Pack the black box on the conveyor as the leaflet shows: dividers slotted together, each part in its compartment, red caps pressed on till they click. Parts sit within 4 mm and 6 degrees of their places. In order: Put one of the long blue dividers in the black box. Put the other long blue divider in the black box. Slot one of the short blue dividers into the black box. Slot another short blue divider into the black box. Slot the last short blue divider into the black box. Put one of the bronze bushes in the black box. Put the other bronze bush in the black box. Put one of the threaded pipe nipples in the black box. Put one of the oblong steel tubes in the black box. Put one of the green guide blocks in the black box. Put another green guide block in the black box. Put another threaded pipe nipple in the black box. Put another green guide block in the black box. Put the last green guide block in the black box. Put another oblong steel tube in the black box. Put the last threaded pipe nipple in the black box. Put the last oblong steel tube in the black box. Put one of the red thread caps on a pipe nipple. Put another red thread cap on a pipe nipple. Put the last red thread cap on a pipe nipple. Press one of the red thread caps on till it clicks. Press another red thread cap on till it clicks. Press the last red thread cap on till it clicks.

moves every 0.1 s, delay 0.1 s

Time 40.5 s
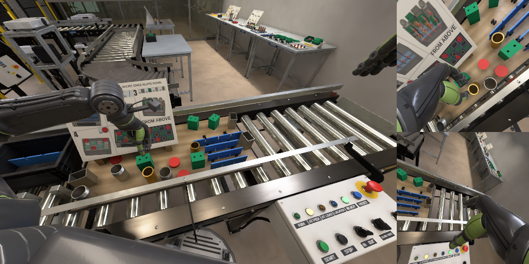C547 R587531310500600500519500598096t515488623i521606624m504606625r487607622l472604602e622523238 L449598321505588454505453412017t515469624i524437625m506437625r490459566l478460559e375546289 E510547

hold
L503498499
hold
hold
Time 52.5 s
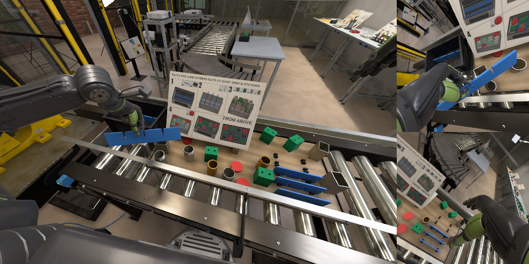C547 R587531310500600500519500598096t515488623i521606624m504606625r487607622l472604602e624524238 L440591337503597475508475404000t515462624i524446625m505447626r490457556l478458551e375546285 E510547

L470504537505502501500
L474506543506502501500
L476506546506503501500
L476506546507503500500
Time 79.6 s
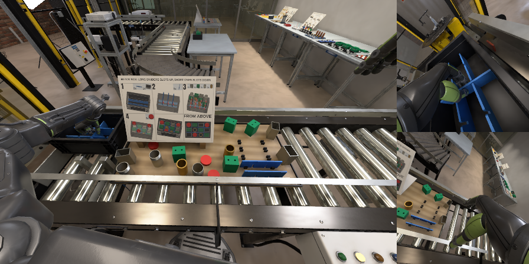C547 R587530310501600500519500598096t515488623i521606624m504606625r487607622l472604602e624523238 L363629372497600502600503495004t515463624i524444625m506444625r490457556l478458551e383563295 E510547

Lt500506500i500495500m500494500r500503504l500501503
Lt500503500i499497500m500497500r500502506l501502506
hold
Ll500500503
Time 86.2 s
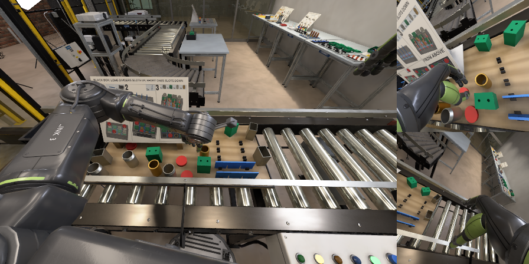C547 R587530310500600500519500598096t515488623i521606624m504606625r487607622l472604602e624524237 L500610331504600495530494405017t515469624i524437625m506437625r490460566l479461559e431549324 E510547

L553504490503514500500e548503501
L553505490503514500500e546504498
L552507490502513500500e546504495
L544512491502511500500e538512495
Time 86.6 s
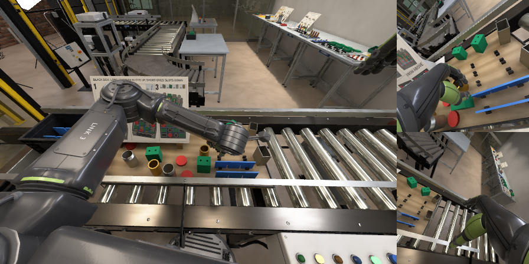C547 R587530310500600500519500598096t515488623i521606624m504606625r487607622l472604602e623523238 L523612327502600498511498401017t515469624i524437625m506437625r490460566l479461559e452550324 E510547

L533517493502509500500e528519494
L518519496e515520496
L506516499501502499500e505517498
L500509499e501513499
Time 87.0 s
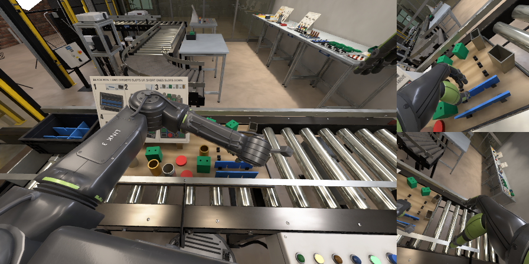C547 R587530310500600500519500598096t515488623i521606624m504606625r487607622l472604602e623523238 L538619324501600500498500400017t515469624i524437625m506437625r490460566l479461559e465556322 E510547

hold
L499499499
hold
hold
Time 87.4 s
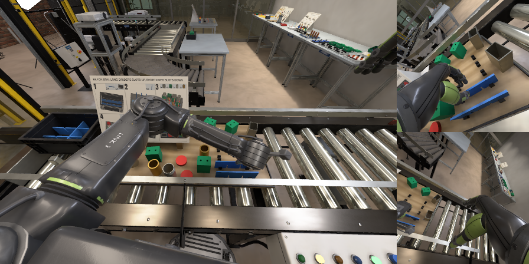C547 R587529310500600500519500598096t515488623i521606624m504606625r487607622l472604602e623523238 L539621324501600500497500400017t515469624i524437625m506437625r490460566l479461559e465559322 E510547

hold
L497499499
L497499499
hold
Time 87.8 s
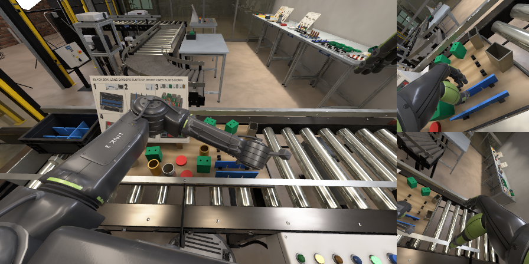C547 R587530310500600500519500598096t515488623i521606624m504606625r487607622l472604602e623523238 L538621324501600500497500400017t515469624i524437625m506437625r490460566l479461559e465559322 E510547

hold
L499504500499500500500
L500509500498500501500
L500513499e501514498
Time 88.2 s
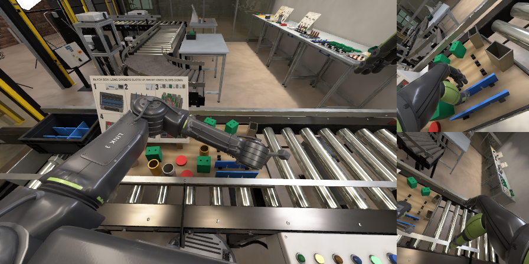C547 R587530310500600500519500598096t515488623i521606624m504606625r487607622l472604602e623523238 L538623325501600499498499400017t515469624i524437625m506437625r490460566l479461559e465560322 E510547

L500515498499500501500e500521497
L499511499e501517497
L499506499
L499502499
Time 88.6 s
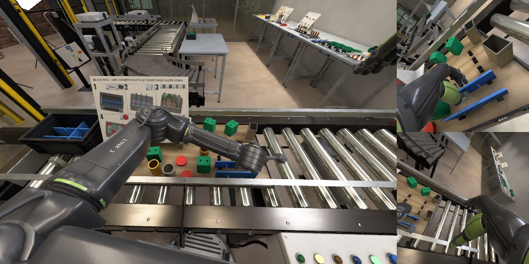C547 R587530310500600500519500598096t515488623i521606624m504606625r487607622l472604602e623523238 L538629324500600498498498400017t515469624i524437625m506437625r490460566l479461559e465567321 E510547

hold
hold
Lt500495500i500504500m500505500
hold
Lt500495500i500504500m500505500
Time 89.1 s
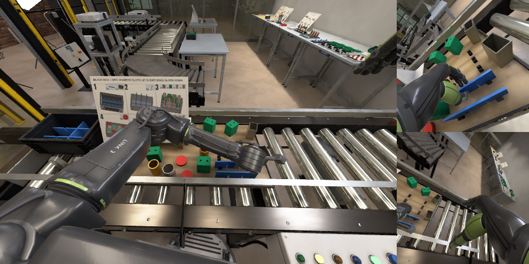C547 R587530310500600500519500598096t515488623i521606624m504606625r487607622l472604602e623523238 L538629324500600498498498400016t515469624i524438625m506438625r490460566l479461559e465567321 E510547

Lt500495500i500505500m500505500
Lt500496500m500505500
Lt500496500i500505500m500505500
Lt500501500i500505500m500501500
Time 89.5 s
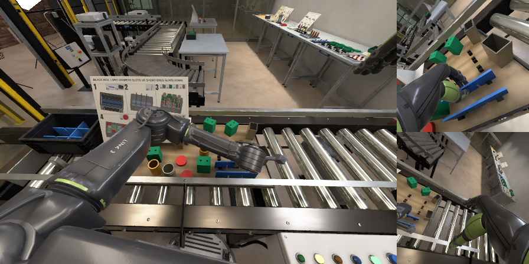C547 R587530310500600500519500598096t515488623i521606624m504606625r487607622l472604602e623523238 L538629324500600498498498400004t515463625i524443625m506444626r490460566l479461559e465567321 E510547

Li500505500
Lt501495498i500501499m500503498
Lt501488497i499501499m500505498r500500498l500499499
Lt501484495i499503498m500506497r500500497l501500497
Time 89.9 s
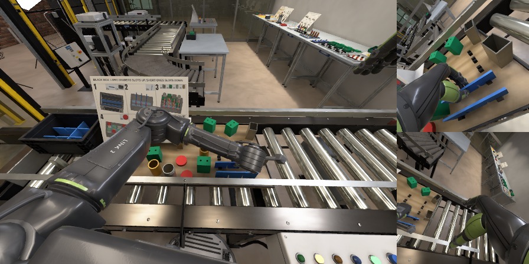C547 R587530310500600500519500598096t515488623i521606624m504606625r487607622l472604602e623523238 L538629324500600498498498400003t515464625i524447626m506446625r490460566l479461559e465567321 E510547

Lt501486496
Lt501488496i499505498m499507497r500500497l501499497
Lr500500497l501500497
hold
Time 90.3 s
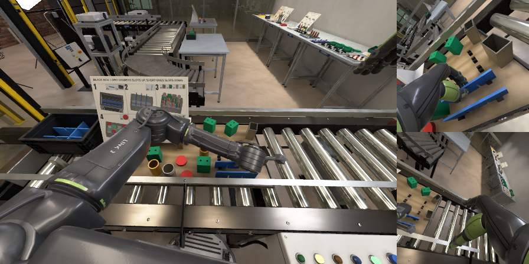C547 R587530310500600500519500598096t515488623i521606624m504606625r487607622l472604602e623523238 L538629324500600498498498400001t515461624i524445625m507446625r490460562l479461556e465567321 E510547

Lr500499497l500500498
hold
Lr500499497l500499498
L499497499
L499494499
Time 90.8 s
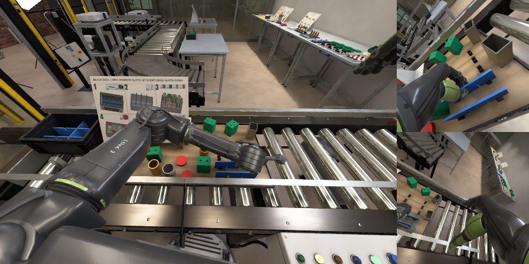C547 R587530310500600500519500598096t515488623i521606624m504606625r487607622l472604602e623523238 L538629324500600498498498400000t515461624i524445625m506446626r490459559l479460553e465567321 E510547

L499485499r500499499l500499499
L499475499
L499463499
L497455500r499499499l500499499e499476503
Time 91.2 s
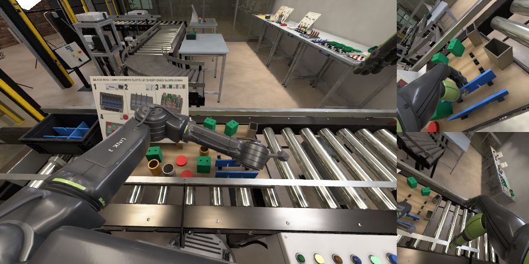C547 R587530310500600500519500598096t515488623i521606624m504606625r487607622l472604602e623523238 L539623324500600498498498400000t515461624i524445625m506446626r490458557l478459552e465565321 E510547

L490454503497498499500e492475504
L481460506494496499500e483479505
Re500501501 L468470511491494499500e469480506
L458478514488492498500e459480505
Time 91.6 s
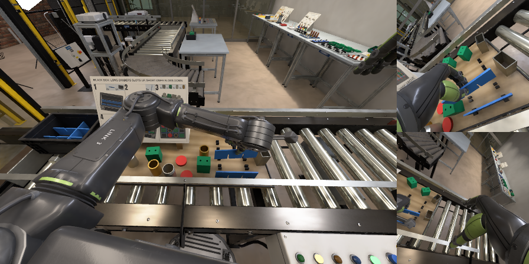C547 R587530310500600500519500598096t515488623i521606624m504606625r487607622l472604602e623523238 L535606326501600494500494400000t515461624i524445625m506446626r489457556l478458551e460555323 E510547

L453482516486491498500e453486503
L451483516485491498500
L451483517486491498500
L452486516486491498500
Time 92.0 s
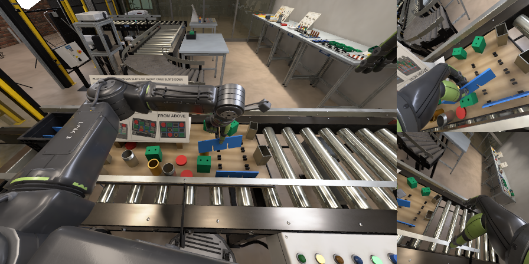C547 R587529310500600500519500598096t515488623i521606624m504606625r487607622l472604602e623523238 L517596332505597476512475404000t515461624i524445625m506446626r489457556l478458551e440549325 E510547

L453486516486491498500
L456486515487491499500
L466489511490494499500
L478493506494496499500
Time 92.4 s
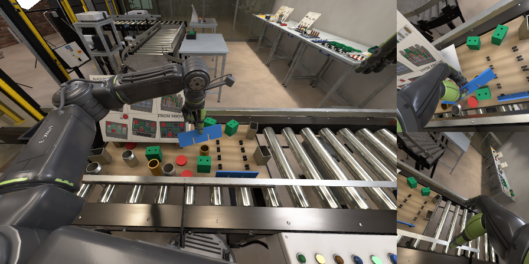C547 R587529310500600500519500598096t515488623i521606624m504606625r487607622l472604602e624523238 L498590338512590458523456413000t515461624i524445625m506446626r489457556l478458551e423549322 E510547

L489497503497498500500
L496498500
hold
hold
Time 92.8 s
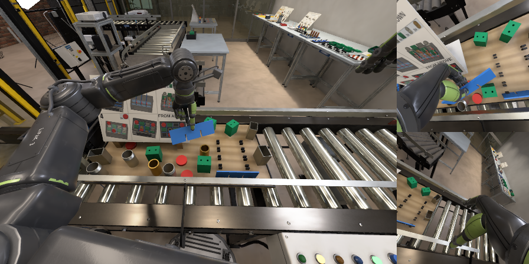C547 R587529310500600500519500598096t515488623i521606624m504606625r487607622l472604602e624523238 L492589340514587453526451417000t515461624i524445625m506446626r489457556l478458551e419550321 E510547

hold
B499508500
B496522500
B493536500
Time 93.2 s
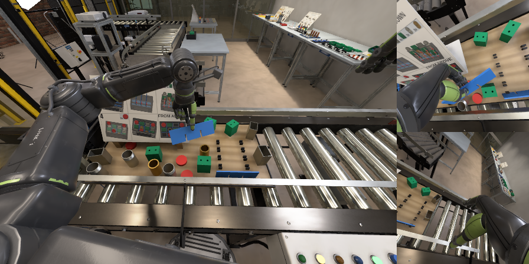C547 R587529310500600500519500598096t515488623i521606624m504606625r487607622l472604602e622523238 L492588340514587453526451417000t515461624i524445625m506446626r489457556l478458551e418549321 E510547

B491547501
B491553501
B491553500
B492547500
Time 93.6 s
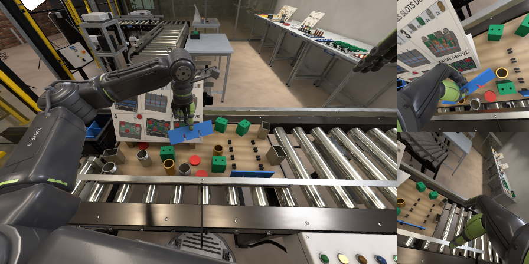C547 R586529310501600500519500598096t515488623i521606624m504606625r487607622l472604602e623522239 L491588340514587453525451417000t515461624i524445625m506446626r489457556l478458551e417550321 E510547

B493536500
B496523500
hold
Lt500489496i499506498m499507496
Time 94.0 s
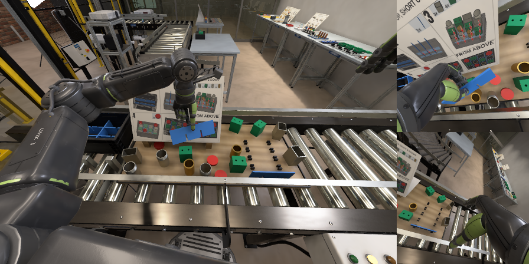C547 R588529310501600500519500598096t515488623i521606624m504606625r487607622l472604602e626523237 L493589340515587453525451417000t515461624i524445625m506446626r489457556l478458551e422549321 E510547

hold
hold
hold
hold
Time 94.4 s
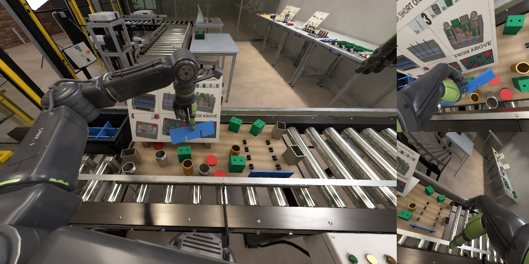C547 R587529310500600500519500598096t515488623i521606624m504606625r487607622l472604602e622523238 L492589340514587453526451417000t515462624i524446625m505446625r489457556l478458551e418549321 E510547

hold
hold
hold
R500499499e502497499 L492499499500499500500e492497498
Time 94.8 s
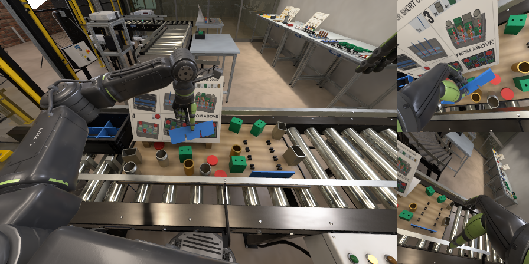C547 R587529310501600500519500598096t515488623i521606624m504606625r487607622l472604602e624523238 L492589340514587453526451417000t515462624i524446625m505446625r489457556l478458551e420549321 E510547

L481499499500497500500
L465499500500494500500
L453500500500492500500
L446498500500491500500
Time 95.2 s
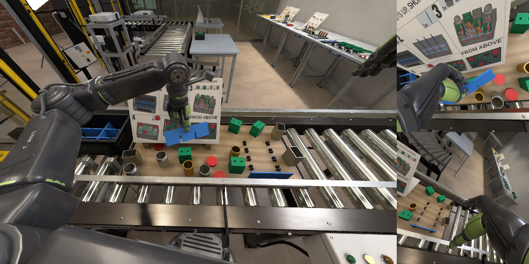C547 R587531310500600500519500598096t515488623i521606624m504606625r487607622l472604602e624524237 L484591340516587454530451418000t515462624i524446625m505446625r489457556l478458551e412551318 E510547

L444499500500490500500
L444499500500490500500
L444499500500490500500
L444499500499490500500e466499468
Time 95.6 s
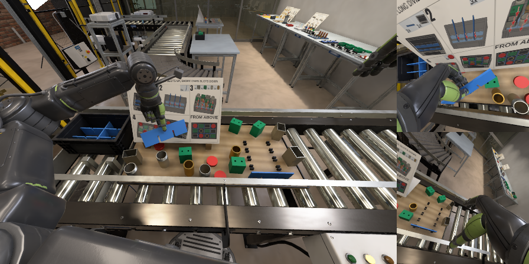C547 R587531310500600500519500598096t515488623i521606624m504606625r487607622l472604602e624524238 L462590341523587457541451423000t515462624i524446625m505446625r489457556l478458551e395552308 E510547

L444499500499491501500e470497468
L444499501500491501500
L444499500500490501500
L444498500500490501500
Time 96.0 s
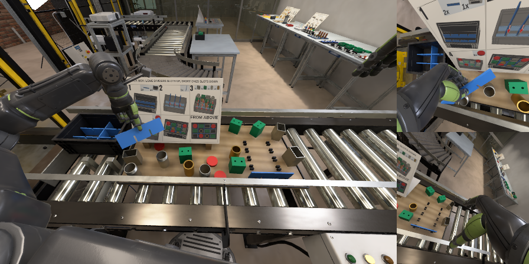C547 R587531310500600500519500598096t515488623i521606624m504606625r487607622l472604602e624524238 L438591342528587460552451430000t515462624i524446625m505446625r489457556l478458551e381552294 E510547

L445499500500490501500
L445499500500490500500
L445499501501490501500
L446500504502490503500
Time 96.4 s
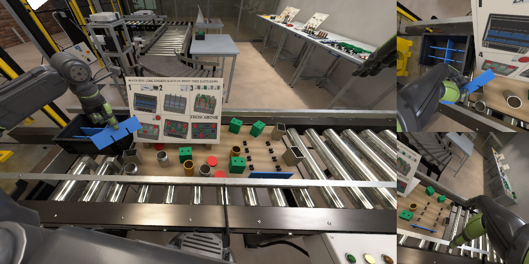C547 R587531310500600500519500598096t515488623i521606624m504606625r487607622l472604602e625524238 L415590343534587465562451439000t515462624i524446625m505446625r489457556l478458551e373553282 E510547

L449502509503491505500
L452504516504491508500
L454506521506491512500
L456506524507491513500
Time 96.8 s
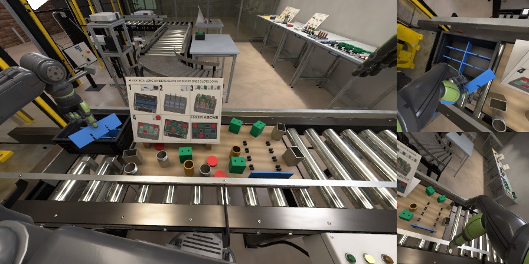C547 R587531310501600500519500598096t515488623i521606624m504606625r487607622l472604602e625524238 L392592349533591473573458446000t515462624i524446625m505447625r489457556l478458551e371553277 E510547

L456506525507490514500
L457507525508490514500i498506497m500506497
L457507526508491514500e505500513
L458506525507491513500e506499514
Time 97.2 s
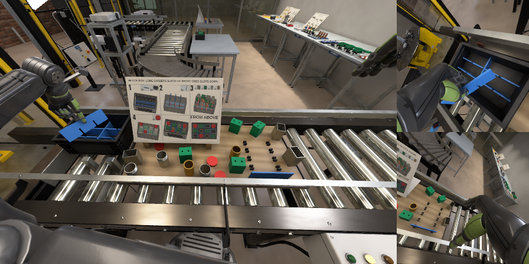C547 R587531310501600500519500598096t515488623i521606624m504606625r487607622l472604602e625524238 L372595360518597486586477455000t515462624i524446625m505447625r489457556l478458551e373554280 E510547

L462505523507492512500
L472504518506494510500
L483502512504496507500
L492500506
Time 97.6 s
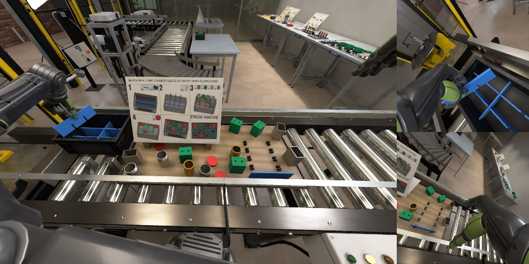C547 R587531310501600500519500598096t515488623i521606624m504606625r487607622l472604602e625524238 L356599370504600496593495464000t515462624i523446625m506446625r489457556l478458551e376554286 E510547

hold
L501498499501500501500
hold
hold
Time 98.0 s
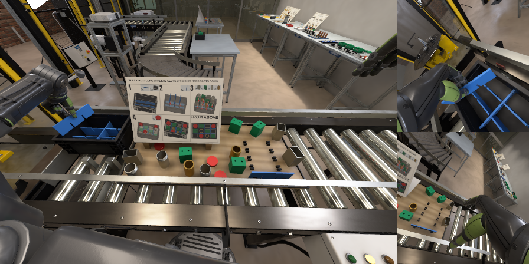C547 R587531310501600500519500598096t515488623i521606624m504606625r487607622l472604602e625524238 L353599372501600497594498466000t515462624i523446625m506446625r489457556l478458551e377554287 E510547

hold
hold
L502498499
L503498499
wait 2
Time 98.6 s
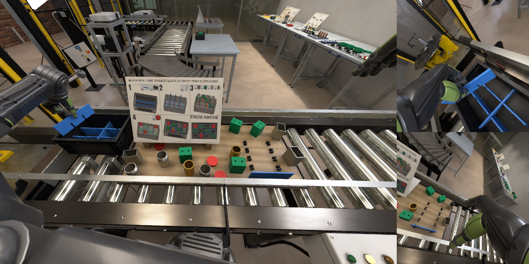C547 R587531310501600500519500598096t515488623i521606624m504606625r487607622l472604602e625524238 L354599372500600498594499466000t515462624i523446625m506446625r489457556l478458551e377554287 E510547

L501498498
hold
L501499499
L500502500500501500500
L500507500
L500514500
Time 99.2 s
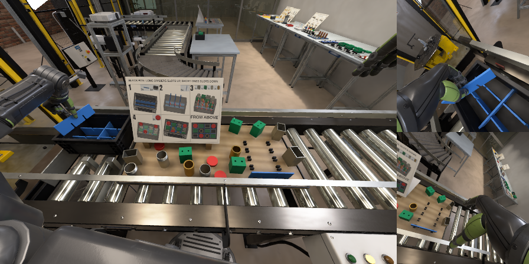C547 R587531310501600500519500598096t515488623i521606624m504606625r487607622l472604602e625524238 L353600372500600498594499465000t515462624i523446625m506446625r489457556l478458551e377555287 E510547

L501517500501497500500
L501516500501491500500
L501513499500487501500
L501512499500485501500
